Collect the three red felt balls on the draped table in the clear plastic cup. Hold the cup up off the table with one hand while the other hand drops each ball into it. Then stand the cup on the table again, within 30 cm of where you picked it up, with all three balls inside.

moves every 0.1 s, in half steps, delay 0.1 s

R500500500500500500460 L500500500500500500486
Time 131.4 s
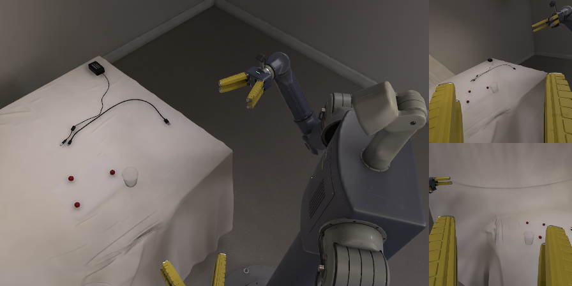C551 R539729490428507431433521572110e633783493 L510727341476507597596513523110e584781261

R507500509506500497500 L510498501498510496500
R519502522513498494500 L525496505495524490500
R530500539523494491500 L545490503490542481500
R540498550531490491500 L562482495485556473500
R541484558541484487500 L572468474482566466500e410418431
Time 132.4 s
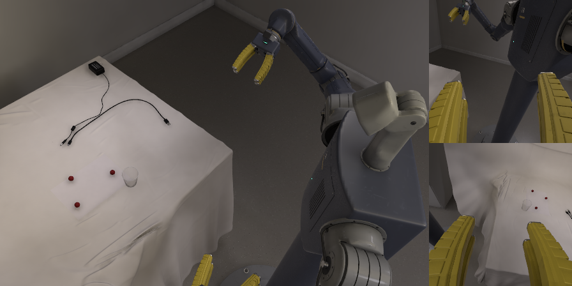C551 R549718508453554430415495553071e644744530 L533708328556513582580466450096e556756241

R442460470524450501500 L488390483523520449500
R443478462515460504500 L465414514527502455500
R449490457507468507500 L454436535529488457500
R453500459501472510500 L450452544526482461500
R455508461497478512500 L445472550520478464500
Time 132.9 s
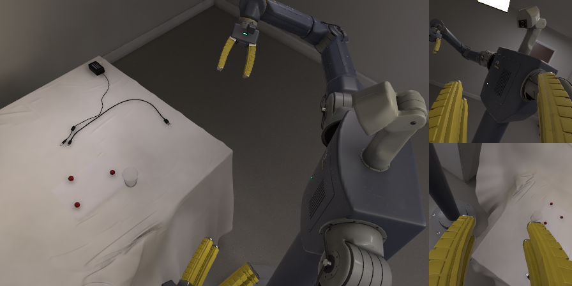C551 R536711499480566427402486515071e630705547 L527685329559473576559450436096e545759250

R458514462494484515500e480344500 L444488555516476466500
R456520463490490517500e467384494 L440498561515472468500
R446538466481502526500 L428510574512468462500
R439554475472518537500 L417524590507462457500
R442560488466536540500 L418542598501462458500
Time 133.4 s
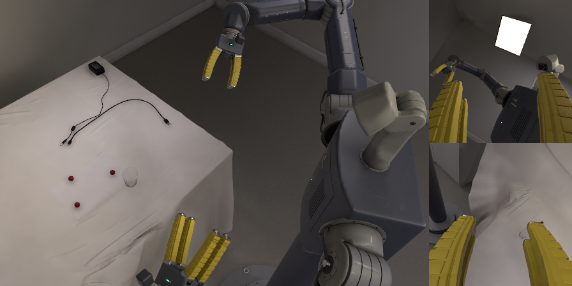C551 R524717490477556420405471508071e622672548 L510684345530450581556440442096e547768260

R444556500464546536500 L420554597497462458500
R440552507463552530500 L426566597492464461500
R434552507462556524500 L436574596486468463500
R424552502462556518500 L446584592480470468500
R417552499463554514500 L454588590477472472500
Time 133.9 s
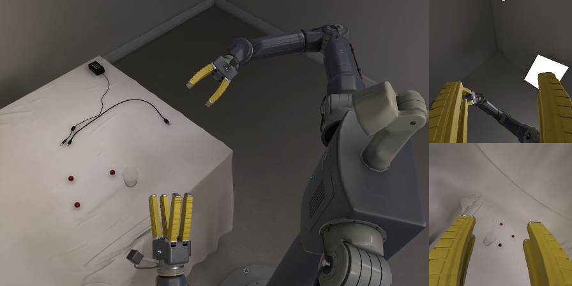C551 R508731490434520427427458554071e631703547 L492699370488452587547420462096e549773265

R425546494471544507500 L466580576477476478500
R439538493476534501500 L476566559480482484500
R447530494480528498500 L483560550483486488500e417396461
R443536494481528496500 L480568555479486488500e412404484
R435542491481530494500 L481582562471484491500e413422512
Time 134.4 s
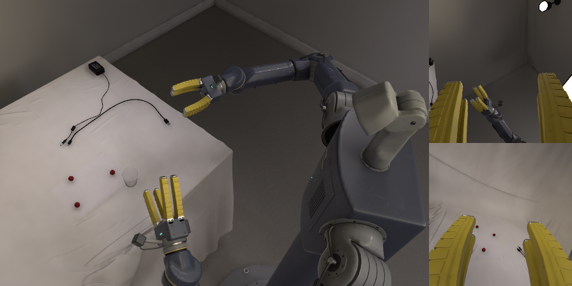C551 R491742489414504449450471582071e626731540 L485717388467469589538409483096e534756256

R424548490481532490500 L480594573463484492500e411434536
R420554489482532486500 L481602579459484496500e408440556
R419558491484532482500 L479606583454486501500e405444573
R419564493485532477500 L479608581451488507500e411450586
R419566493487532473500 L475608579447490512500e418454598
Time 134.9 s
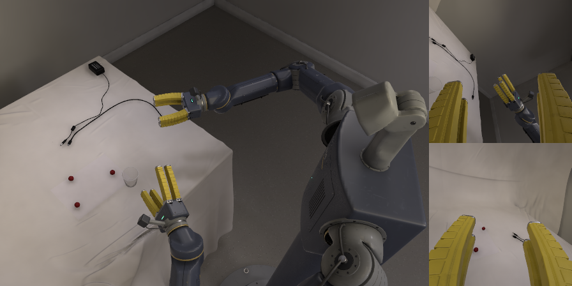C551 R472755488404509473472487595071e610740537 L479742408454499589536408518096e512742267

R421570495489530469500 L470606578446492518500e423454607
R423572496492530465500 L464604576442494524500
R427574494494530460500e394500471 L460604573439496529500
R431574492493528456500e391500464 L456604571435500531500
R438570487495526454500 L453602570431504534500
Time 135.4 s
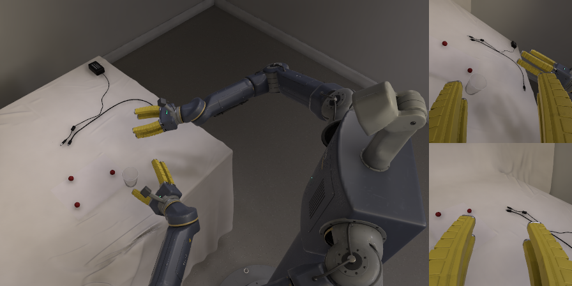C551 R452774488407536497497499600071e585741532 L470770427445530578551438560096e494732295

R445560480495522454500 L457596565433508534500
R457546471495516456500 L466584558437510529500
R468532465498510462500 L475570547446510522500
R478520468499506472500 L486550538458508517500
R485510475500504482500 L494532523471506509500
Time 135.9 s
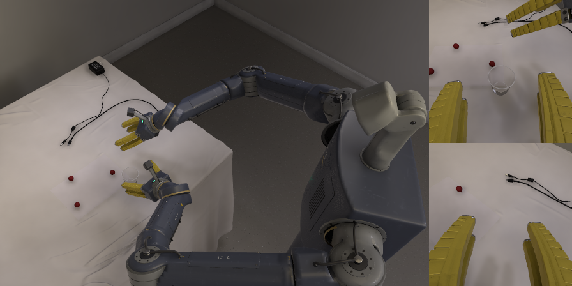C551 R440787482425566509512500599071e560738521 L460792442440552560566491574096e486720329

R493504487499502490500 L499516512484504504500
hold
hold
R500498500
hold
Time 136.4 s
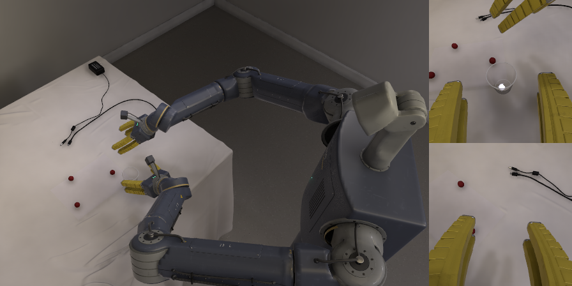C551 R439788480430571509513500599071e554737518 L460795444439556556568500573096e486716338

hold
L495508507
L487520513
L480536520e511518529
L473548525
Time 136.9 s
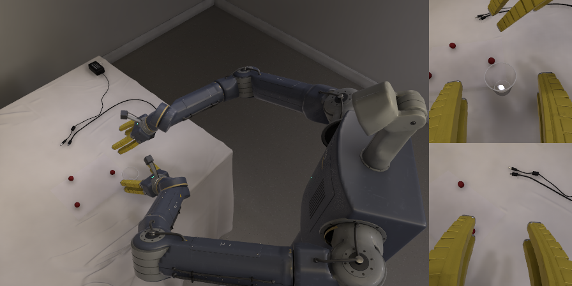C551 R439788480430571509513500599071e554737518 L458798446439556556568500573096e487718340

L469552528
L469552528500498500500
L473544525
L478538523500500500460
L482528516500500500460
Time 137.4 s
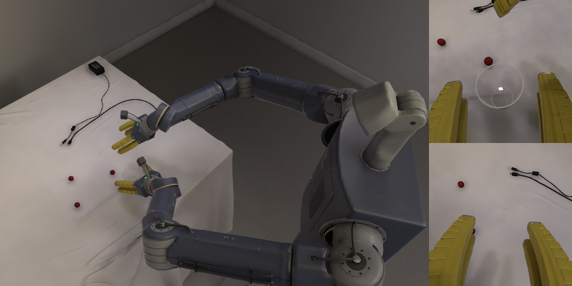C551 R439788480430571509513500599071e554737518 L451810453439556556568500574096e492726350

L487522511500500500460
L493510507
L496504502
L500500502500500500460
L500500500500500500465
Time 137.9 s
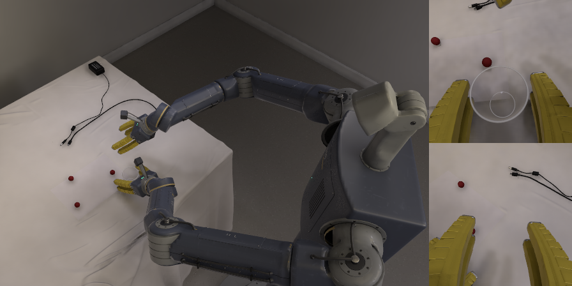C551 R439788480430571509513500599071e554737518 L448814455439556556568500574075e494729354

L500500500
hold
hold
hold
L500482496
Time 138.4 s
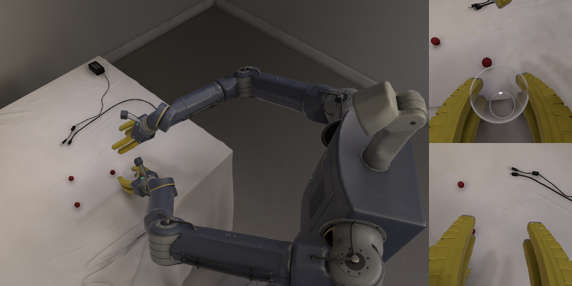C551 R439788480430571509513500599071e554737518 L448814455439556556568500574046e494729354

L499464490500504500500
L495450468500510500500
R500502498500500500475 L490450443500518500500
R496512486 L485458419500524500500
R495526472 L484474405500526498500
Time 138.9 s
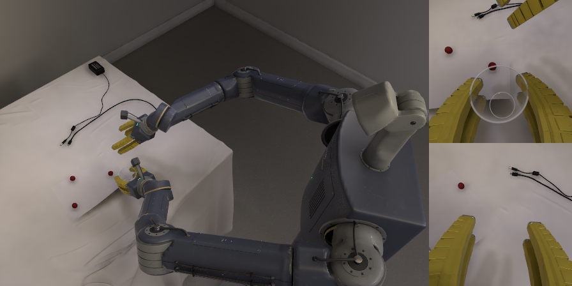C551 R439788479430571509513500599071e554737518 L447804447444556561574500567046e489721345

R491540457 L483486397502526498500
R490550445 L482492395502526500500
R489552441 L482496395500524500500
R492546449 L483496399500522500500
R494536460 L486494411500518498500
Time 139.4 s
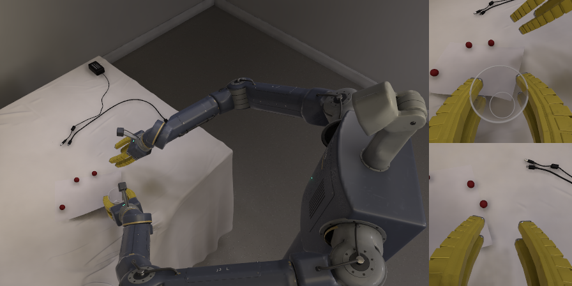C551 R437799467430571509513500599047e550744510 L443800421458556572586500550046e485715316

R495524472 L490496425500512498500
R496512486 L490492447502506500500
L494494462
L496496480
hold
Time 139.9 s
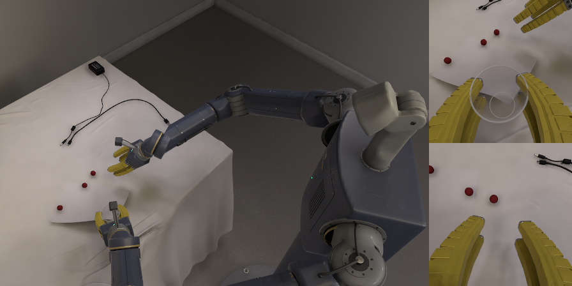C551 R436804462430571509513500599047e548748504 L440799406464556575590500544046e487715298

hold
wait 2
R488504499502500500495
R474510499
R457516497 L500500500
R447518498500500502500
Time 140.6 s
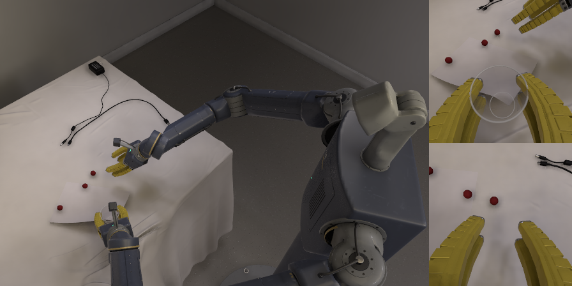C551 R433805462430571509513500599047e546748503 L440799406464556575590500544046e488715297

R439518497
R435520497500500504500
R437520497
R445524496
R454522499500500502500
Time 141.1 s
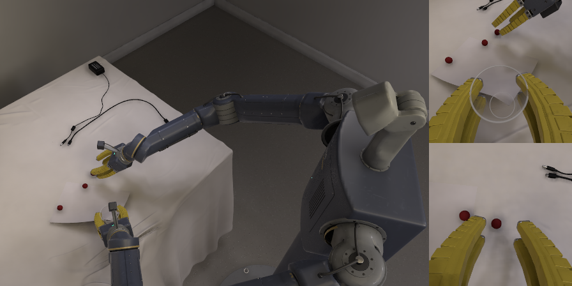C551 R418810461429569509513500599043e536747491 L440799406464556575590500544046e488715297

R464522500
R476520503
R486518502
hold
hold
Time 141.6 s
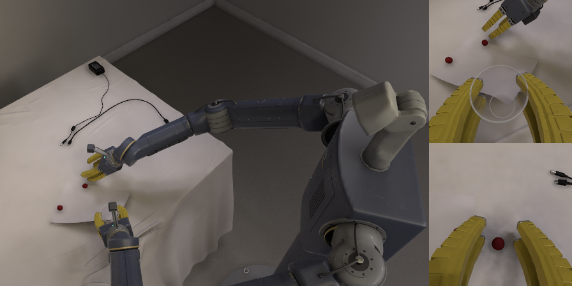C551 R410815461428569509513500599043e530746481 L440799406464556575590500544046e488715297

R500500500
R500500500500500500466
hold
R500500500
hold
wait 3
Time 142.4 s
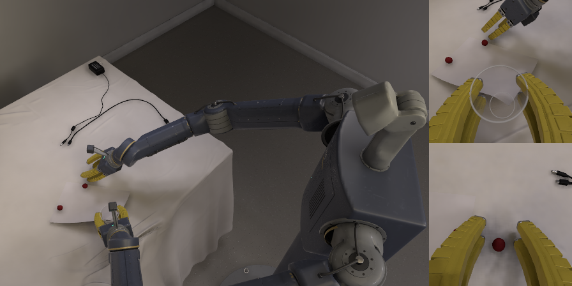C551 R409815461428569509513500599043e530746480 L440799406464556575590500544046e488715297

hold
hold
hold
hold
hold
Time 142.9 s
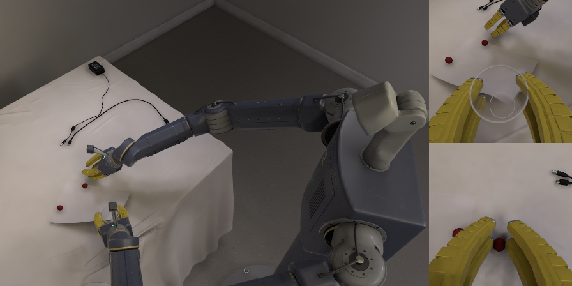C551 R409815461428569509513500599015e530746480 L440799406464556575590500544046e488715297

hold
hold
R502482498500498500500
R505460493500496500500
R514438482500490500500
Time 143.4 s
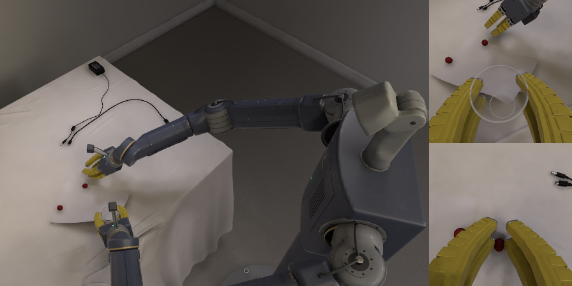C551 R410813461428569509512500599012e530746481 L440799406464556575590500544046e488715297

R524428465500482502500
R539426449500474502500
R549430436498470500500
R556438427498468500500
R558446423500468500500
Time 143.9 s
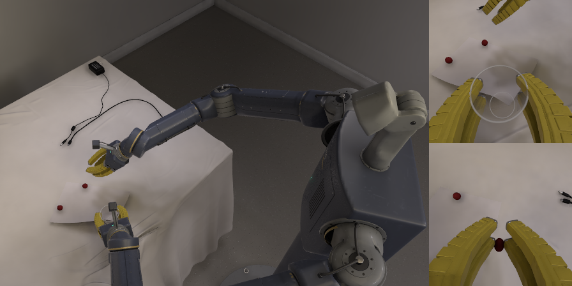C551 R419795449427568495493500600012e534740495 L440799406464556575590500544046e488715297

R561454417500466502500
R561458415498466500500e511488523
R559466411498464500500
R556468407498464500500
R550474404498464500500
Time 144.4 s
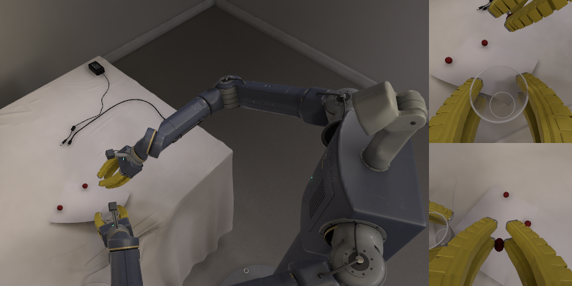C551 R434784428430567474465500593012e538736502 L440799406464556575590500544046e488715297

R542480403498466502500
R524494411500470502500
R506502425500478500500
R490508445
R484512466498496498519
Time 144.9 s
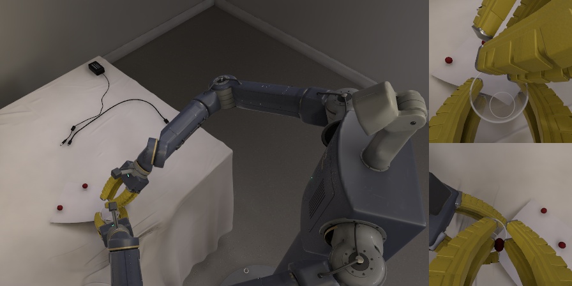C551 R441781406438566458443499582012e533733498 L440799406464556575590500544046e488715297

R488508483500498500500
hold
R500500500
hold
hold
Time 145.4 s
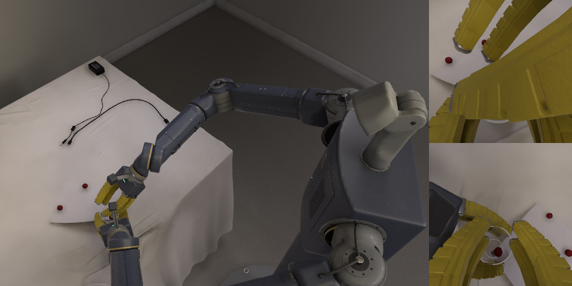C551 R439782403438566457442499582032e530734494 L440799406464556575590500544046e488715297

hold
hold
R504492516500504500513
R504486536500510500500
R488490560500520498500
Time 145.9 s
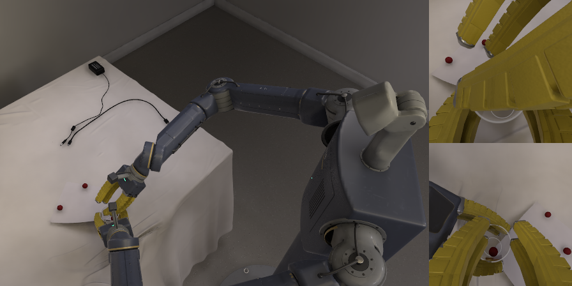C551 R439781405437566458444499583032e530733495 L440799406464556575590500544046e488715297

R468502576500528498500e516510514
R451514584500534498500
R445526585500536498500
R441536581500538498500
R444546575500538498500
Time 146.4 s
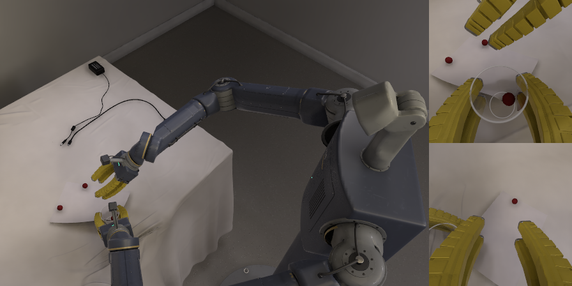C551 R429784425430567476468501595047e534735498 L440799406464556575590500544046e488715297

R447556566500538498500
R452564562502538500500
R461564551502532500500
R470558541502526500500
R477542533502516500500
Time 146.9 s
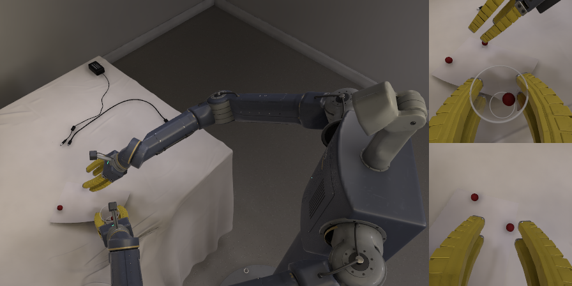C551 R417799441427568498498501600047e532742489 L440799406464556575590500544046e488715297

R485528524500508500500
R491512513
hold
R500500498
hold
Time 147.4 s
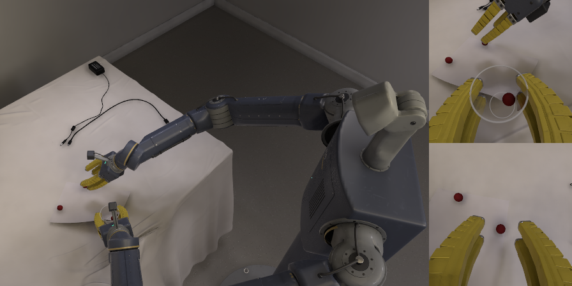C551 R414804445427569502503501600047e531744485 L440799406464556575590500544046e487715297

R498502500502500500495
R492510501
R484518502
R476530503500500502500
R470536503500498502500
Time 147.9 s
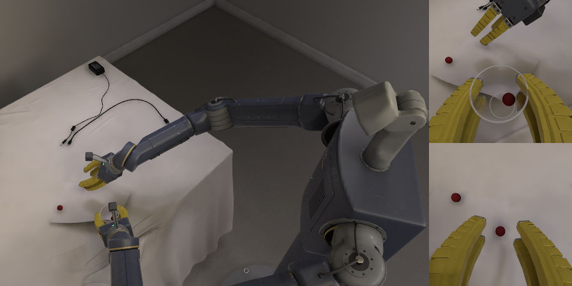C551 R412807446427569502503500600043e530745482 L440799406464556575590500544046e488715297

R472536503
R474530505
R482524502
R488518499
R494510501502500502500
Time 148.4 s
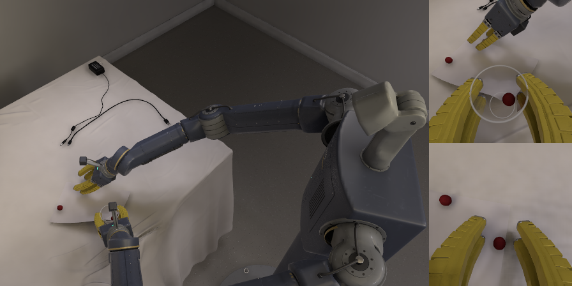C551 R405815446427568501502500600043e525745472 L440799406464556575590500544046e488715297

hold
hold
R500500500500500500466
hold
hold
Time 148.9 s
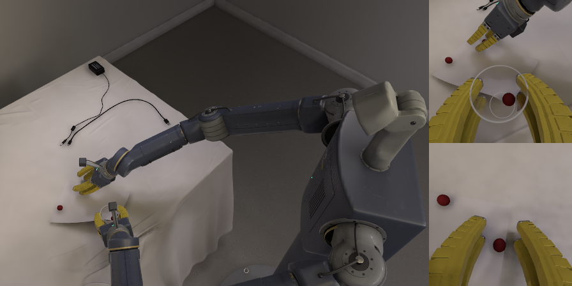C551 R405816446426568502502499600043e525745471 L440799406464556575590500544046e488715297

hold
hold
hold
hold
hold
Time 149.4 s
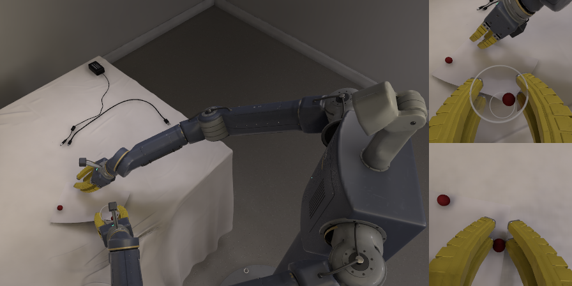C551 R405815446426568502502499600016e525745471 L440799406464556575590500544046e488715297

hold
hold
hold
R502480498
R508460495500496500500
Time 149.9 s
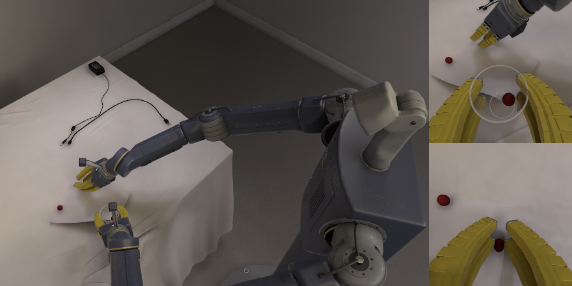C551 R405815446426568502502499600012e525745471 L440799406464556575590500544046e488715297

R520438484500488500500
R535428470498480500500
R550424456498476500500
R561430447498472500500
R570438438500468500500
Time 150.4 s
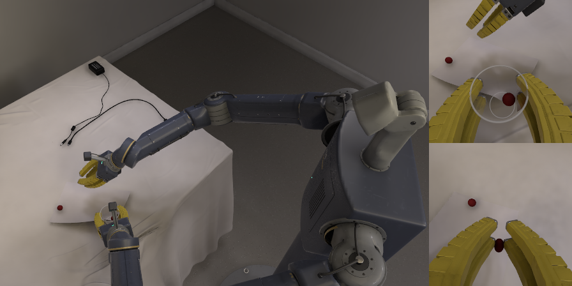C551 R413798439426567492488499599012e529741485 L440799406464556575590500544046e488715297

R573442436498466500500e522480554
R575448429498466500500
R574454427498466500500
R570460422498466500500
R563466419498466500500
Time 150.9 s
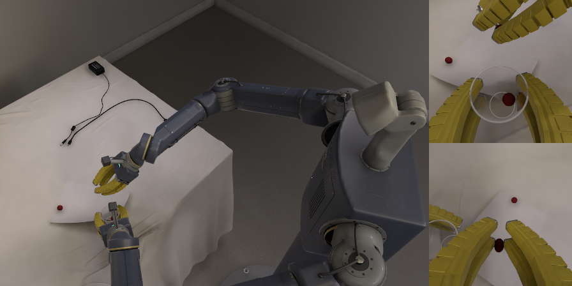C551 R432785422431566471461499592012e534736498 L440799406464556575590500544046e488715297

R546478421498468500500
R526490427498472500500
R504502443
R490508463500494498519
R490506481
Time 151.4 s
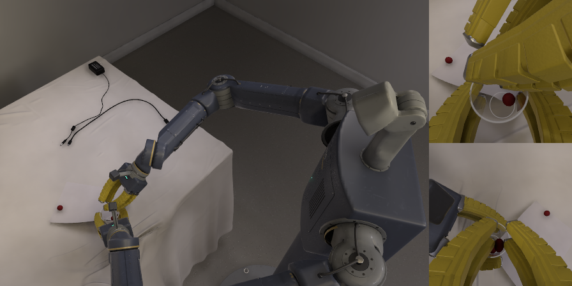C551 R440781404438566457443500582012e531732497 L440799406464556575590500544046e488715297

R495502494
hold
hold
hold
hold
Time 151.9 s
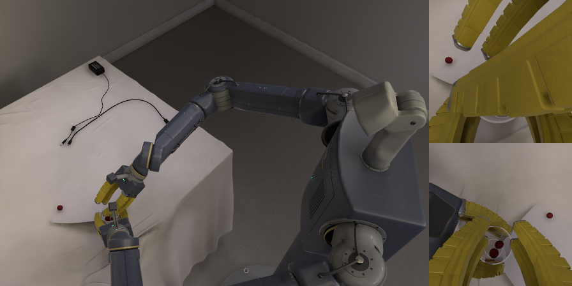C551 R439782403439566456442500582032e529732495 L440799406464556575590500544046e488715297

hold
R493496511500504500508 L505500493
R482492520500508502500e504506502 L513500487
R458500525498514502500 L520500478
R436518521498518502500 L523500473498498500500
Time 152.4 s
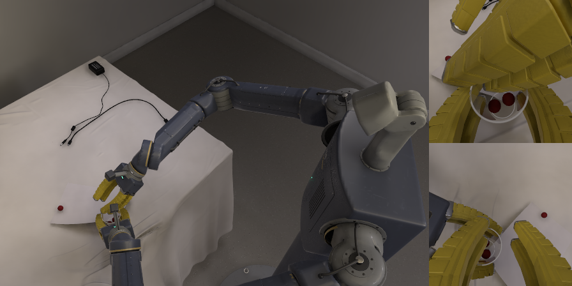C551 R436781406437566459445500584040e530732495 L442799404464556575590500544046e488715295

R421536517500522502500 L527500469
R419550515500522502500 L529498469500498500500
R425562514498522504500 L527502469
R435570511498522504500 L521500476500498500500
R449566510500518502500 L516500482
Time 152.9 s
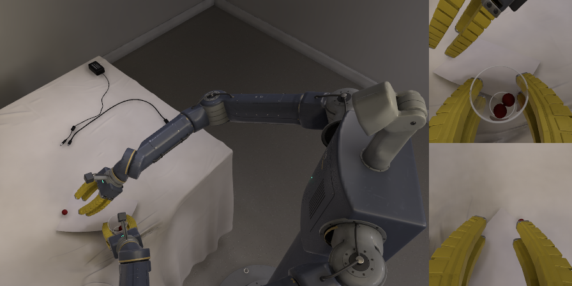C551 R417793410429564470461501592041e525737482 L449799396462556574589500546046e490713287

R460556506500514502500 L511500487
R471540507
R479528506
R487514506502502502500
R496506500
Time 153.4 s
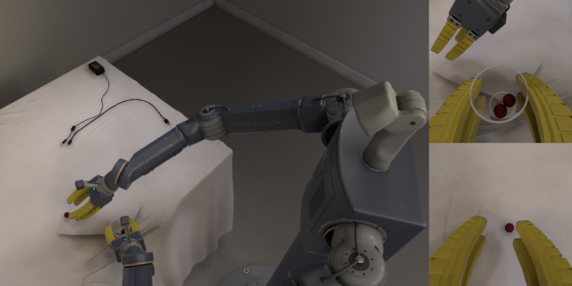C551 R408804412427564476469501595041e523742469 L451799394462556574589500546046e491713284

hold
hold
R490510501498500502500
R480520504497500506500
R469530507497500512500
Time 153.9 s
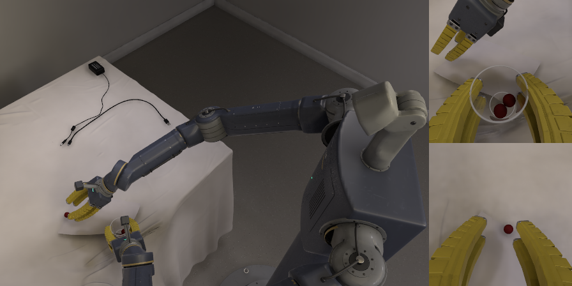C551 R407805412426562476469500595041e522743468 L451799394462556574589500546046e491713284

R463534510496500517500
R464534506494500517500
R468532504496500515500
R478530498497500510500
R482516500
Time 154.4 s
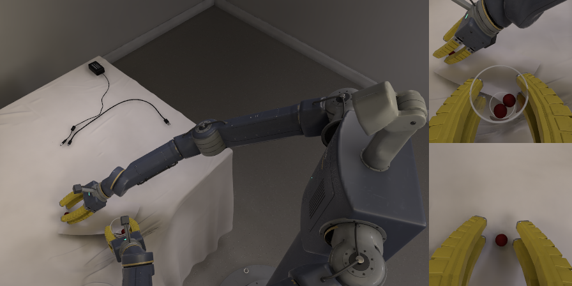C551 R398814413419552473469500595041e521745454 L451799394462556573589500546046e491713284

R486502502500502504500
R490496503500502502500
hold
R498498502500500500468
hold
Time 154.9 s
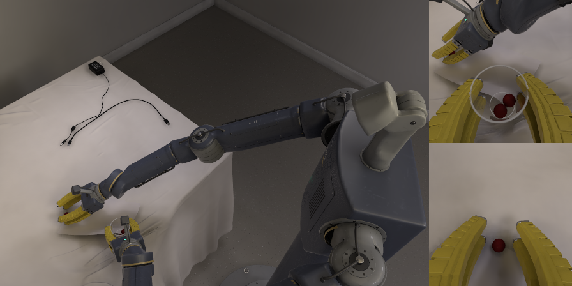C551 R396815414418550473469500595041e518743445 L451799394462556574589500546046e491713284

R500500500
hold
hold
hold
hold
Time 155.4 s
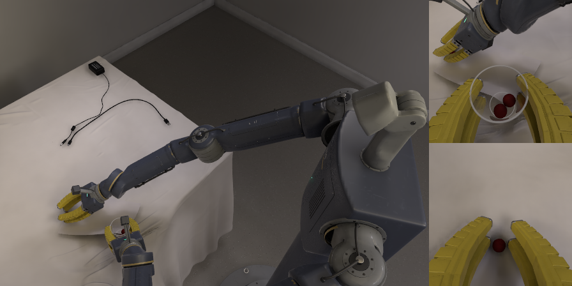C551 R396815413418550473469500595019e518743446 L451799394462556574589500546046e491713284

hold
hold
hold
hold
R506486495500498498496
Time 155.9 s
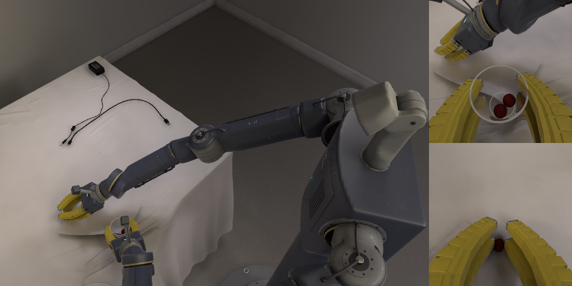C551 R396815413418550473469500595013e518743446 L451799394462556574589500546046e491713284

R509466493
R521444490502494498500
R536434480504488498500
R555430472504484496500
R570432464501482494500
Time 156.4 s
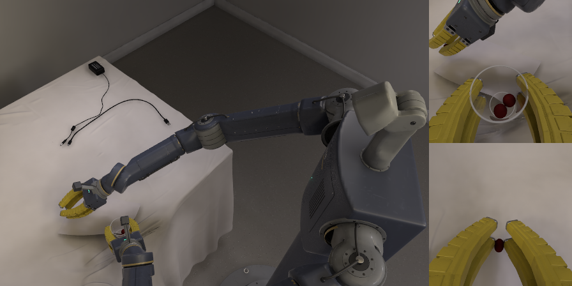C551 R402804410420552470464499593012e522745461 L451799394462556574589500546046e491713284

R584434463501480492500
R590442462503478492500
R597450463503478492500
R601456465503480490500
R603462469505480489500
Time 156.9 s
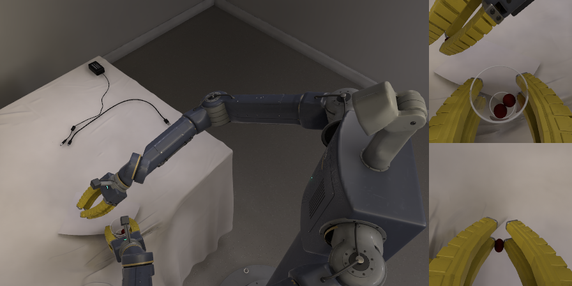C551 R424787401429558460450498586012e526739483 L451799394462556574589500546046e491713284

R606468472505480489500
R598478473505482489500
R586488474505484489500
R557500474503488490500
R525512475501492494519
